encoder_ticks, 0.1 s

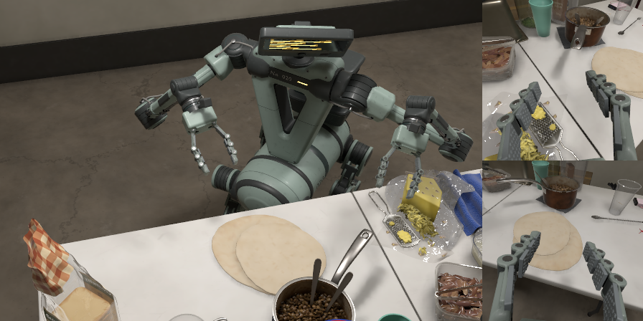R joints 63 27 -32 113 -111 75 15, 587 29 185, 49 76 -42, 81 -58 -11, 69. L joints -33 60 83 141 -103 85 42, 404 455 165, 86 12 -49, 28 -93 25, 72. Torso joints 145. Camera 1649 680 1362, -64 -35 -68, -50 86 2
2766,2352,1682,3337,782,2899,2220,69,1673,2729,2992,3651,873,3019,2529,72,145

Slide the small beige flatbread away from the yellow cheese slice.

2799,2307,1617,3299,707,2926,2277,62,1646,2782,2984,3665,817,3092,2632,66,145
